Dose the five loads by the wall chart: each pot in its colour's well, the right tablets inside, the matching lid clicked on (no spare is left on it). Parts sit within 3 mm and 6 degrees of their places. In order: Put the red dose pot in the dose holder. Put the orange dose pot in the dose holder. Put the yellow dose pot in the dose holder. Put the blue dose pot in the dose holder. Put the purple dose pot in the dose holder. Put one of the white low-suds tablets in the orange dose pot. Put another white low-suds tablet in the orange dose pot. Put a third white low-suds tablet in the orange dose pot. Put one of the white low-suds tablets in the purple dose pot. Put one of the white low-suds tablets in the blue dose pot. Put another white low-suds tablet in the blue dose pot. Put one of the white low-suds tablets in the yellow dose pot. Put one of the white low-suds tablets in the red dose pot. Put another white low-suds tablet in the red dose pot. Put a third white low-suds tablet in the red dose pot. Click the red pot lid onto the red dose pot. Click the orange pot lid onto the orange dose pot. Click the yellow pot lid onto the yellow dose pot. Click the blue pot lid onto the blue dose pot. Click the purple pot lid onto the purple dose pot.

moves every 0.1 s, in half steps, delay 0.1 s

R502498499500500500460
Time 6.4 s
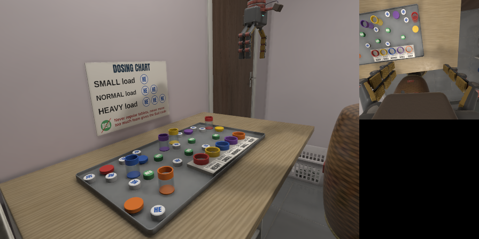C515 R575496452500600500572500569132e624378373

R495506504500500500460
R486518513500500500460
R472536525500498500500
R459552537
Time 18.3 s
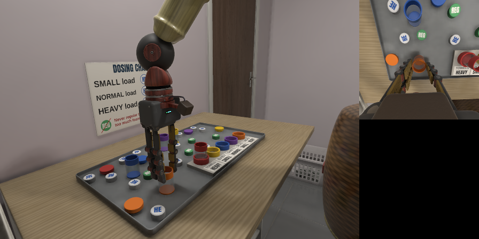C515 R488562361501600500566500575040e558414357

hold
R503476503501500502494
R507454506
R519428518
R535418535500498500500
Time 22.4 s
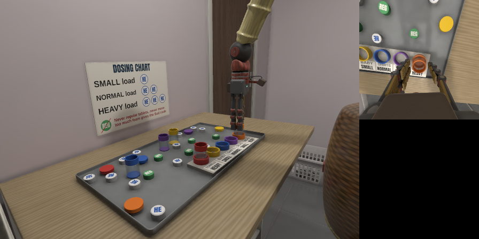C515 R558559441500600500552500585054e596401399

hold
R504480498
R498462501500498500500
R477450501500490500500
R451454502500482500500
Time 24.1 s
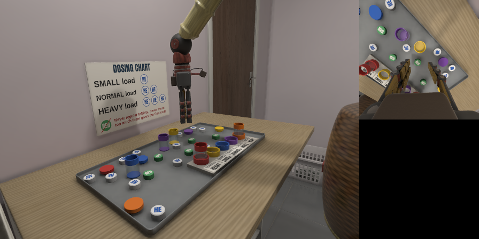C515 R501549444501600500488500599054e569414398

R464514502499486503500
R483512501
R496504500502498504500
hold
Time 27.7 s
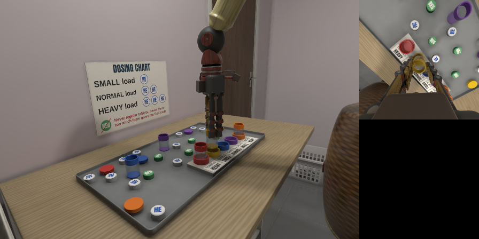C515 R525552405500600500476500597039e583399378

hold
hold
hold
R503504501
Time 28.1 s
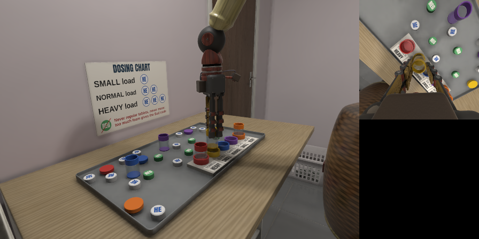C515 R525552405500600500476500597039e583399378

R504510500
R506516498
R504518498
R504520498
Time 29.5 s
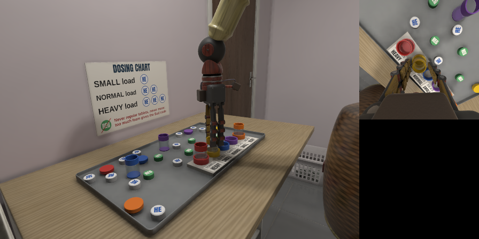C515 R525559405500600500476500597053e579403380

R499462498
R478450490
R453452481
R426464475
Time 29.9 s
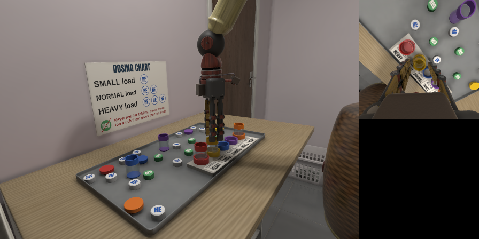C515 R524553404500600500476500597053e581400378

R410478469
R407486466
R407490466
R407492466
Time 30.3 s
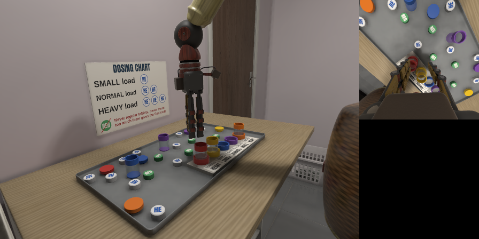C515 R506548398501600500476500597053e574402374

R407496466
R407500466
R406504464
R407506466
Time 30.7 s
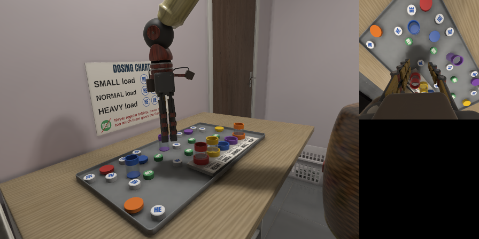C515 R486548391501600500476500597053e563410371

R412508468
R425512471
R442514477
R464514487
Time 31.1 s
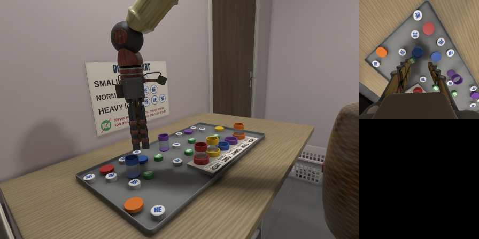C515 R467550384501600500476500597053e552420368

R484510494
R497504499
R502498499
hold
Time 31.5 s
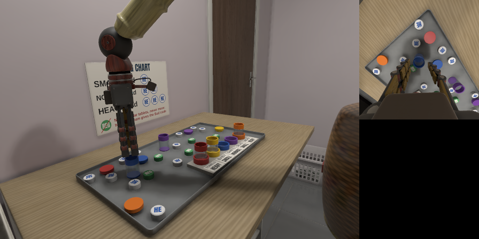C515 R461553382501600500476500597053e548425368

hold
R502514499
R504530498
R506540498
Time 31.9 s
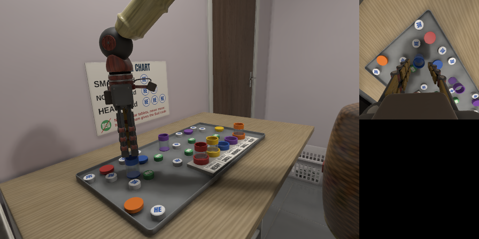C515 R461554382500600500476500597053e548425368

R502532499501500502482
R504520500
R504506500
R503498501
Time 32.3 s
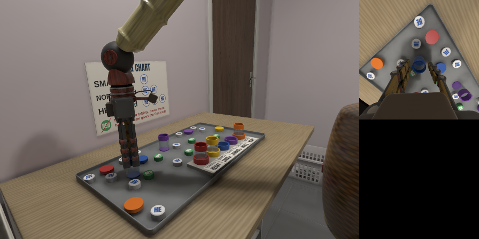C515 R461562382500600500476500597053e545429368

hold
hold
hold
hold
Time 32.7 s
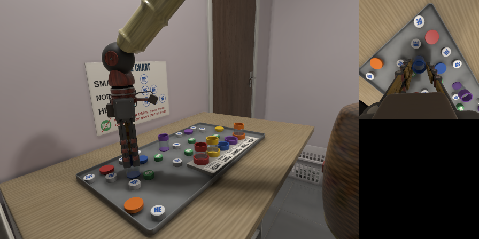C515 R461562382500600500476500597040e545430368

R504496498500500500494
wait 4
R504496500
hold
hold
R507476501
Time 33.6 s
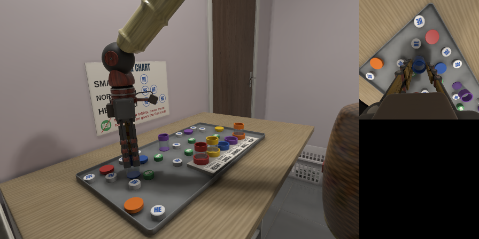C515 R461562382500600500476500597039e545430368

R513456505
R532436514
R556432524
R573434534
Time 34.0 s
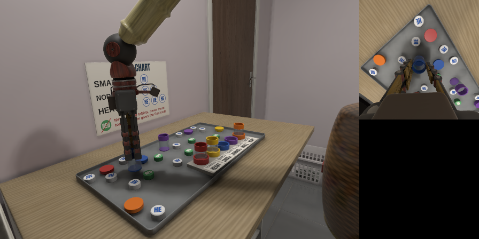C515 R464555383500600501476499597039e549424368

R582440539
R588448543499500498500
R590452542
R594460542
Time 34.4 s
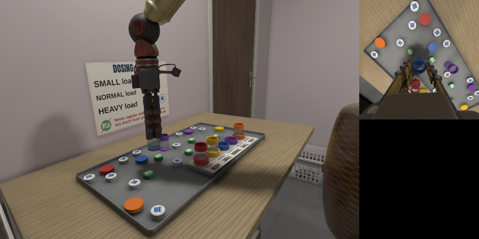C515 R480543391499600500476499597039e562410371

R595464544
R596468546
R598474545
R599482547
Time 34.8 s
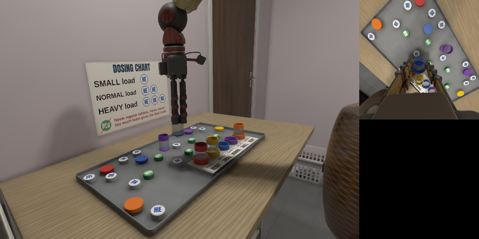C515 R499536400499600500476500597039e577399374

R599490547
R599502547
R598514545
R590534542
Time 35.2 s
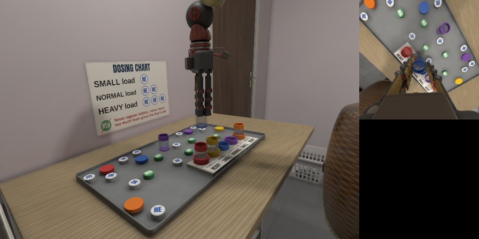C515 R519534409499600500476500597039e589393376

R578552534
R554562525
R532562513
R515546504
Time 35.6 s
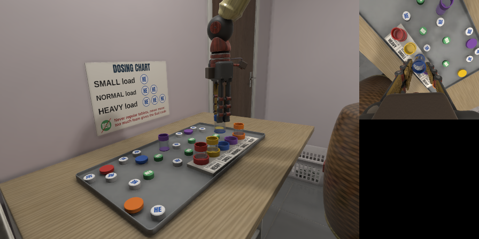C515 R535544416499600500476500597039e592395381

R507528501
R504508500
R506500499
R504496500
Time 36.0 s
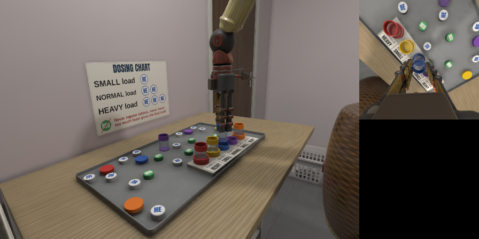C515 R536552417500600500476500597039e589398384

hold
hold
hold
hold
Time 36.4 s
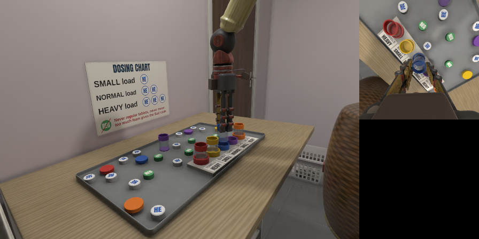C515 R536552417500600500476500597039e589398384

R500498500
hold
hold
hold
